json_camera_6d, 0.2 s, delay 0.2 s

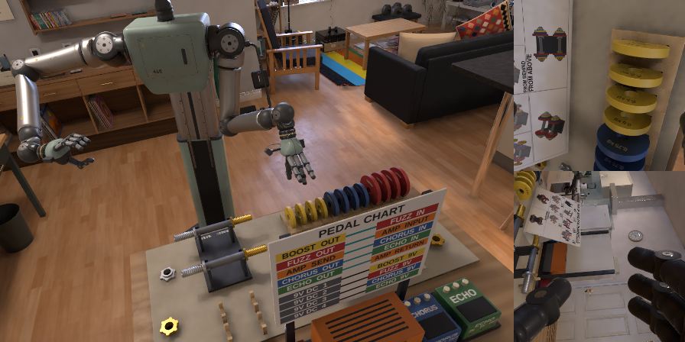R -592 -64 1210, 97 2 -22, -12 -81 -58, 45, tips 0 -32 145, 23 31 146, 0 31 146, -23 31 147. L 141 25 1251, 21 97 15, -25 -9 96, 126, tips 0 76 145, 23 -102 129, 0 -74 147, -23 -102 129. Base. Camera 980, -8 -81 -59
{"right": {"position": [-0.592, -0.064, 1.210], "rotation": [0.190, -0.587, 0.787, -0.116, -0.810, -0.575], "gripper": 0.045, "thumb": [0.000, -0.032, 0.145], "index": [0.023, 0.031, 0.146], "middle": [0.000, 0.031, 0.146], "ring": [-0.023, 0.031, 0.147]}, "left": {"position": [0.141, 0.025, 1.251], "rotation": [-0.945, 0.236, -0.225, -0.253, -0.091, 0.963], "gripper": 0.126, "thumb": [0.000, 0.076, 0.145], "index": [0.023, -0.102, 0.129], "middle": [0.000, -0.074, 0.147], "ring": [-0.023, -0.102, 0.129]}, "base": [0.000, 0.000, 0.000]}

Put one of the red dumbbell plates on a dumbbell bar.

{"right": {"position": [-0.592, -0.064, 1.210], "rotation": [0.190, -0.586, 0.788, -0.116, -0.810, -0.575], "gripper": 0.046, "thumb": [0.000, -0.032, 0.145], "index": [0.023, 0.031, 0.146], "middle": [0.000, 0.031, 0.146], "ring": [-0.023, 0.031, 0.147]}, "left": {"position": [0.238, 0.013, 1.288], "rotation": [-0.944, 0.248, -0.217, -0.246, -0.091, 0.965], "gripper": 0.126, "thumb": [0.000, 0.076, 0.145], "index": [0.023, -0.102, 0.129], "middle": [0.000, -0.074, 0.147], "ring": [-0.023, -0.102, 0.129]}, "base": [0.000, 0.000, 0.000]}
